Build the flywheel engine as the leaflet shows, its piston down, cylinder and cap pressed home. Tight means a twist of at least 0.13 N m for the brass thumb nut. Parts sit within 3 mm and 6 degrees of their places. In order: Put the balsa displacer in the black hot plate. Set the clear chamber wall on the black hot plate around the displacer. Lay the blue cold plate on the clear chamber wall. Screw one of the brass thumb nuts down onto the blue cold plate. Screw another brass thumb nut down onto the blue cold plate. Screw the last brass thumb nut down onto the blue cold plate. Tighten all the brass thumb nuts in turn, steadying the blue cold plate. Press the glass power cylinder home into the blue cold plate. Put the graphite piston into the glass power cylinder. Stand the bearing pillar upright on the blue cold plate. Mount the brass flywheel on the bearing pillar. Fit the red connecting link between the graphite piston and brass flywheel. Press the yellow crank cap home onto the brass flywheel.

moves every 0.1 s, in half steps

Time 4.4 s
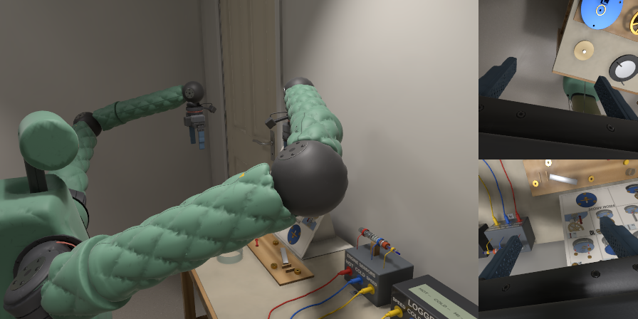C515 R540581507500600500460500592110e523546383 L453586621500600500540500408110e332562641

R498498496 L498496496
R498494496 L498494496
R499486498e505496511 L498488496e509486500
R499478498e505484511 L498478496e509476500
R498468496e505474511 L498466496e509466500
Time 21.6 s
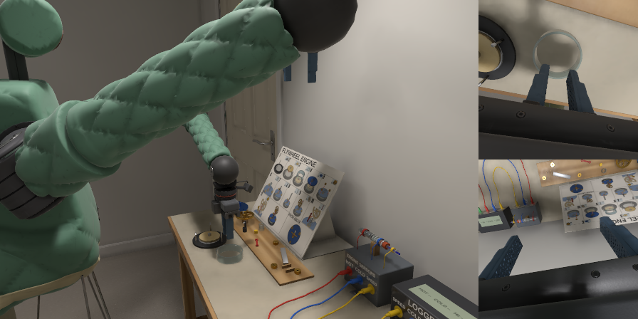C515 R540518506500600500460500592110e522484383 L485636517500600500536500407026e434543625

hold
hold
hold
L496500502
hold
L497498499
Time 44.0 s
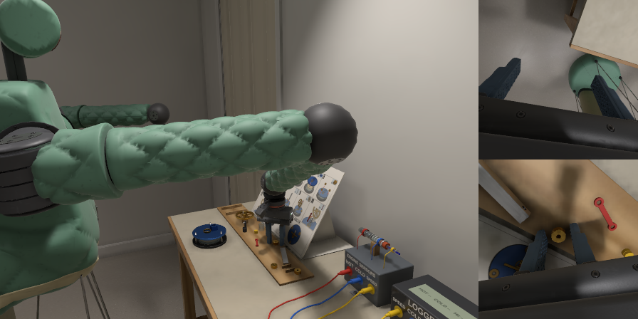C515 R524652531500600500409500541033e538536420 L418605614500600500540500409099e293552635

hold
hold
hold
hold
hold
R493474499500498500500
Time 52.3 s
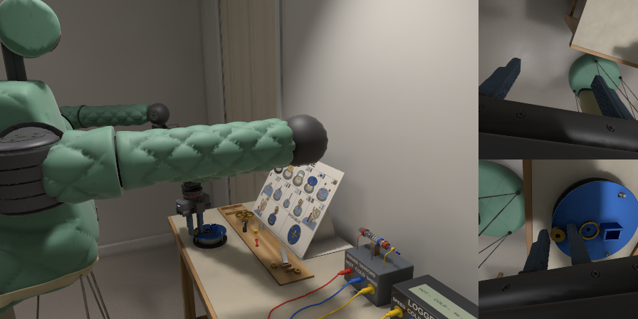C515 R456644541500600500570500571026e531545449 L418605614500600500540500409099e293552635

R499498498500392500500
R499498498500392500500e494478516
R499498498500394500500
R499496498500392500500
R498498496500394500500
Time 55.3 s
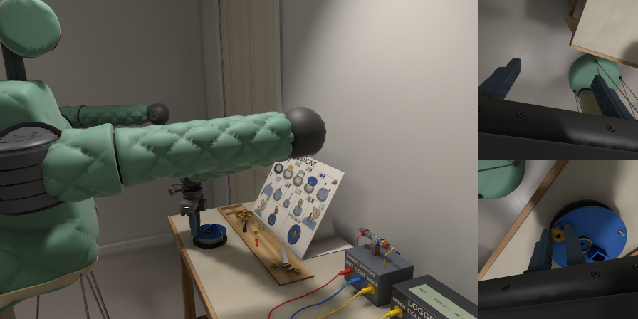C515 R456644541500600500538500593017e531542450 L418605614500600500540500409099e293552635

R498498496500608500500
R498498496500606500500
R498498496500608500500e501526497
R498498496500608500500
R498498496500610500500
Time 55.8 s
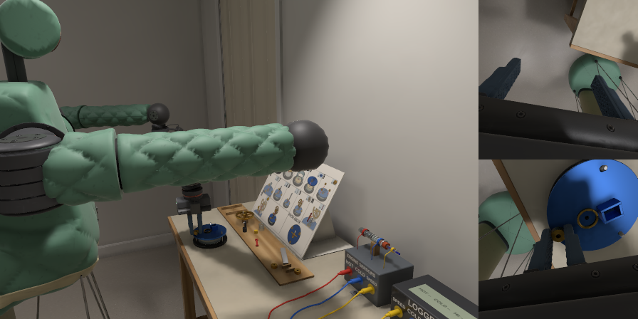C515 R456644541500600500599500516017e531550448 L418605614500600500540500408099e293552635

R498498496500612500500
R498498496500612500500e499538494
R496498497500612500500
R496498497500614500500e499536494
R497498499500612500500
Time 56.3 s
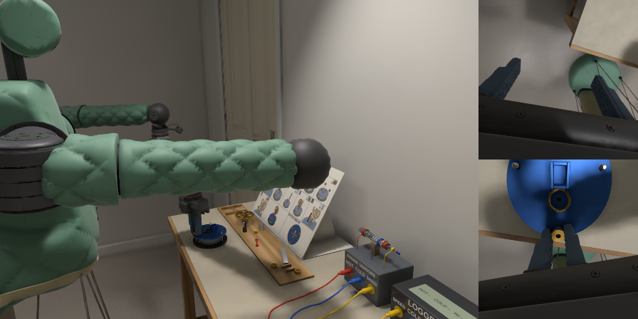C515 R456644540500600500562500421017e532559445 L418605614500600500540500408099e293551635

R497498499500612500500
R497498499502612499500e497542493
R499498498502612499500
R499498498501602502500e495538494
R499498498501562502500
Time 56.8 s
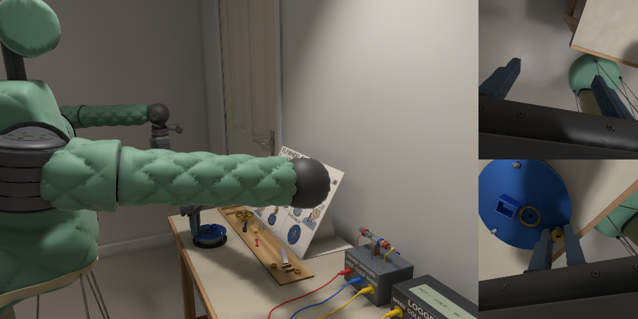C515 R456644541500600500465500406017e531569442 L418605614500600500540500409099e293551635

R499498498500522500500
hold
hold
R499498498500480500510
R499498498500456500508
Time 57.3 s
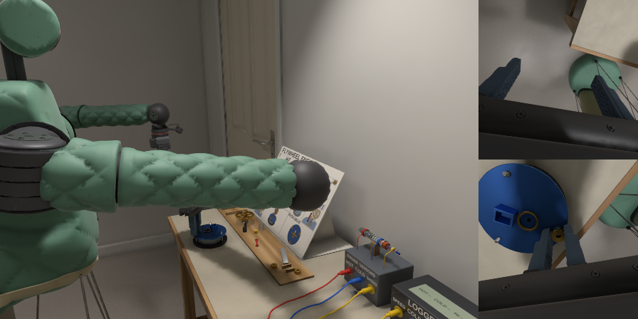C515 R456644541500600500461500408017e531569442 L418605614500600500540500409099e293551635

R499498498500426500500
R496496497500400500500e502466514
R496496497500390500500
R499496498500386500500e500462518
R501498497500386500500
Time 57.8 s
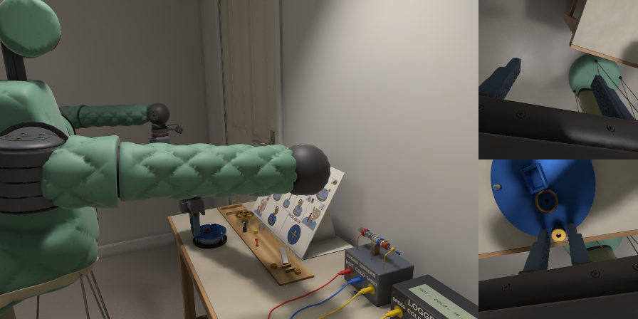C515 R456644541500600499548499412025e532560445 L418605614500600500540500409099e293551635

R498496496501390502500
R498498496500388500500e500468513
R499498498502386499500
R499496498500388500500
R498496496500394500500e496472515
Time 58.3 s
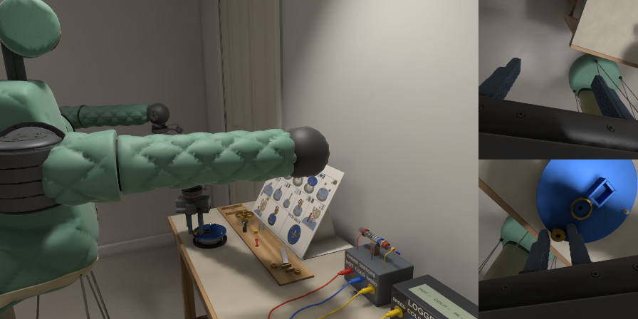C515 R456644541500600500600500499025e532551447 L418605614500600500540500408099e293551635

R499496498500392500500
R499498498500392500500
R499498498500392500500
R499496498500392500500e494478516
R499496498500392500500
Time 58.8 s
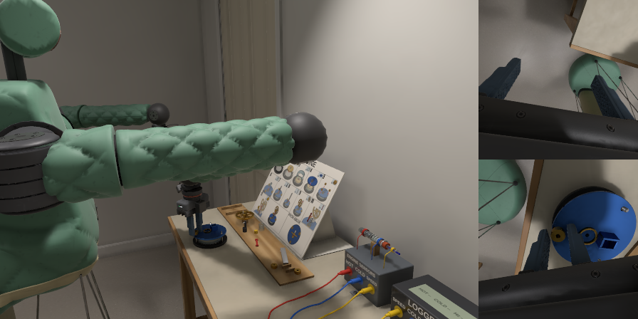C515 R456644541501600500554500584025e531544450 L418605614500600500540500409099e293551635

R498498496500392500500
R498498496500392500500
R499496498500394500500e493482514
R499498498500392500500
R499498498500394500500e493482514
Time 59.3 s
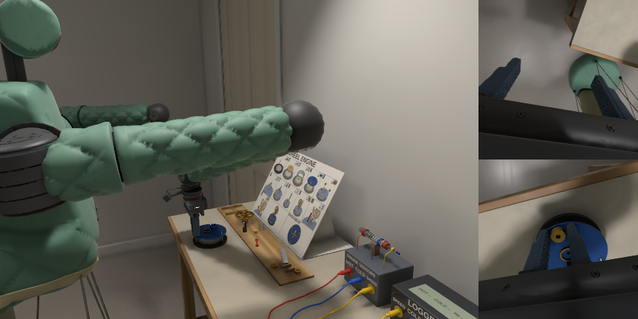C515 R456645541500600500457500590025e530538452 L418605614500600500540500409099e293552635

R501494497500392500500
R498498496500394500500
R498498496500392500500
R499496498500394500500e493482514
R499498498500392500500
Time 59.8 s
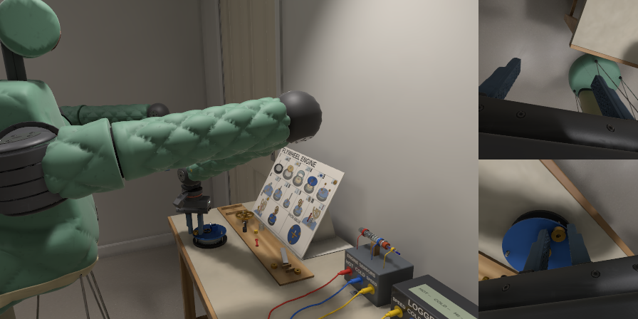C515 R456644540500600500401500512025e528532454 L418605614500600500540500408099e293551636

R497498499500398500500
R498498496500438500500
R500496496502478499500
hold
R499498498
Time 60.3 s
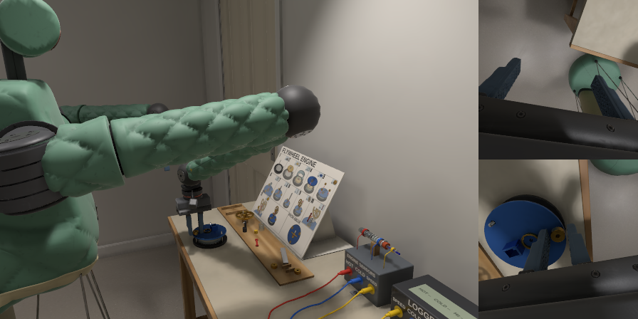C515 R456644540500600501407500464025e528530455 L418605614500600500540500409099e293551636

hold
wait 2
R499498498
hold
hold
R499498498500520500475
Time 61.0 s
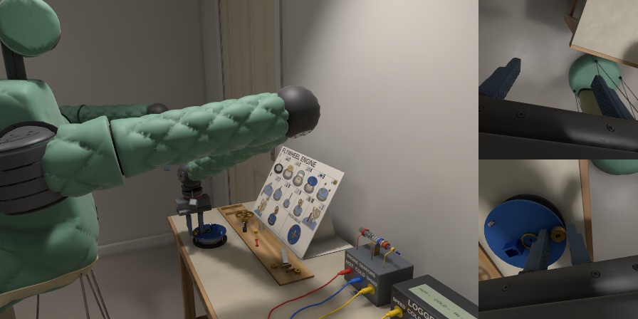C515 R456645541500600501407500464025e528530455 L418605614500600500540500409099e293551635

R499498498500544500500
R498496496500572500500e498512505
R498496496500594500500
R498496496500606500500
R496496497500608500500
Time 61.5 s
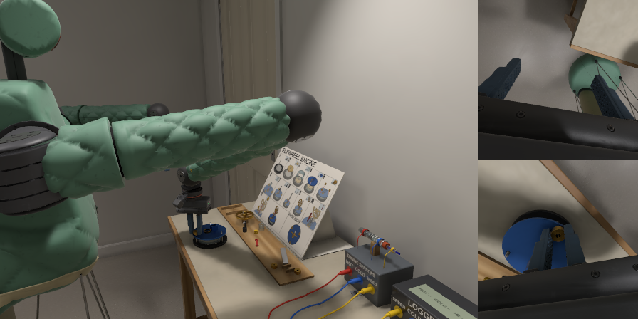C515 R456645541500600501406500533018e529533454 L418605614500600500540500408099e293551635

R496496497500608500500e501524502
R498496496500608500500
R498496496500606500500
R499496498500608500500e502524499
R499496498501608502500
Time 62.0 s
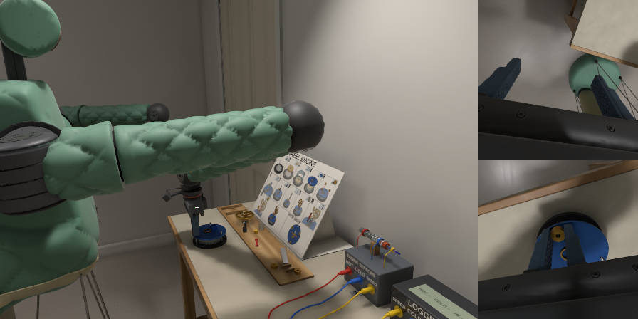C515 R456645541501600500479500598018e530539452 L418605614500600500540500409099e293551635

R499496498501608502500
R499496498500608500500e504528494
R499496498500608500500
R499496498500608500500
R499498498500606500500e501526497
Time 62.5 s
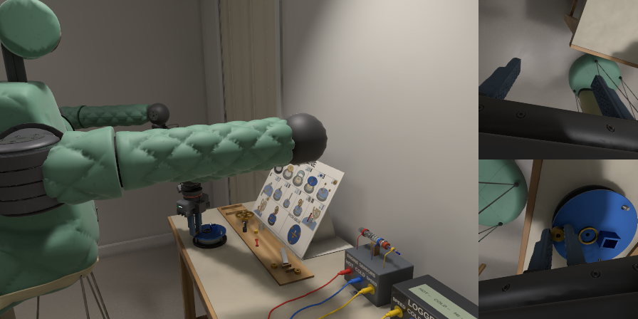C515 R456645541500600500572500570018e531546449 L418605614500600500540500409099e293552635

R499496498500608500500
R499496498500610500500
R499498498500612500500
R499496498500610500500e500528496
R499496498500610500500
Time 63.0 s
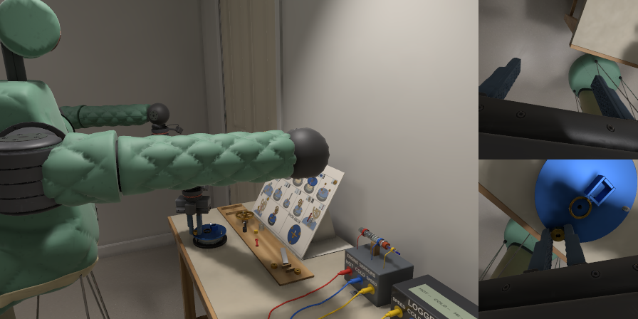C515 R456645541500600500596500473018e532553447 L418605614500600500540500409099e293551635

R498498496500610500500
R498496496500612500500
R498496496500614500500e497538495
R498496496500614500500
R499496498500614500500
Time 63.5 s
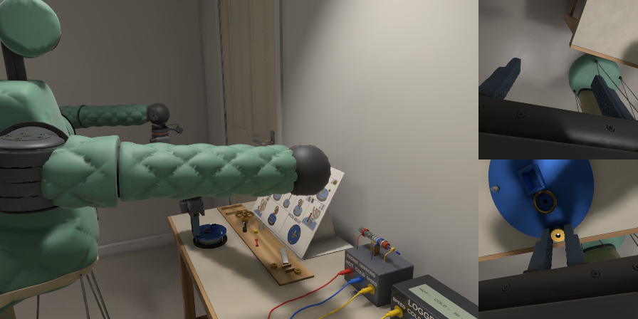C515 R456645541500600500525500403018e532563443 L418605614500600500540500409099e293551635

R499496498500614500500e494542496
R499496498500604500500
R499496498500560500500
R496496497500520500500
hold
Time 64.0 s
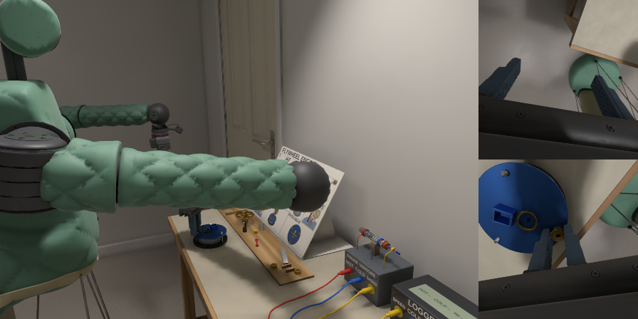C515 R456645541500600500456500410018e531570441 L418605614500600500540500408099e293551635

hold
R498496496500480500510
R498496496500456500508e499484512
R499496498500426500500
R499498498500400500500e500466518
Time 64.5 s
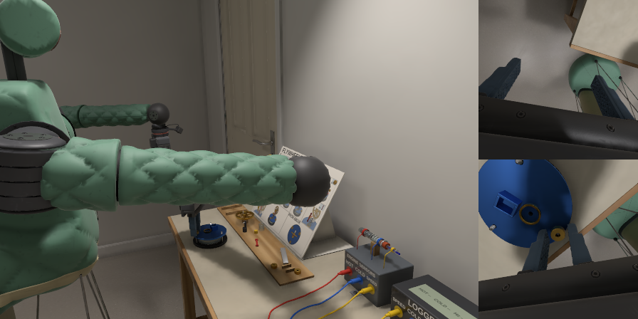C515 R456644541500600500486500401026e531566443 L418605614500600500540500409099e293551635

R499500498500388500500
R499496498500386500500
R498498496500388500500e499468516
R498496496500388500500
R500496496500388500500
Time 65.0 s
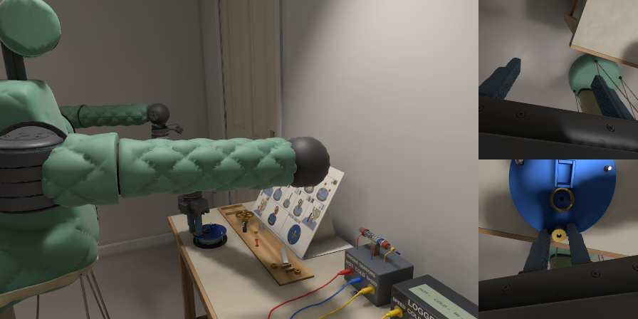C515 R456645541500600500579500439026e532556446 L418605614500600500540500408099e293551635

R499496498500386500500e497468517
R499498498500386500500
R499498498500390500500
R499498498500388500500
R499496498500388500500e496472515
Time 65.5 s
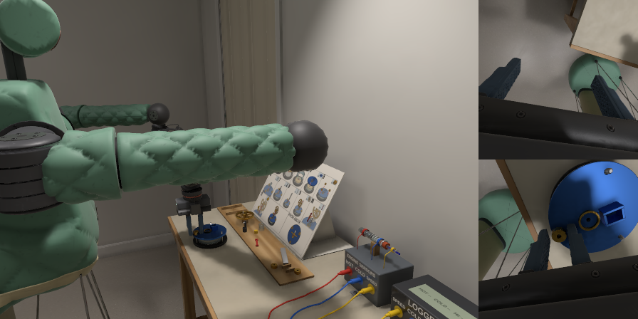C515 R456645541500600500592500540026e531548449 L418605614500600500540500409099e293551635

R500496496500388500500
R499496498500390500500
R499498498500394500500e495480513
R499498498500392500500
R499496498500394500500
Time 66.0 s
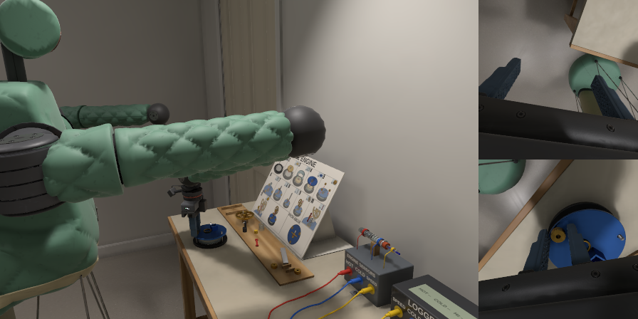C515 R456645541500600500512500599026e530541451 L418605614500600500540500409099e293552635

R498496496500394500500e493484514
R498498496500394500500
R499496498500392500500
R499496498500392500500e493482514
R499498498500392500500
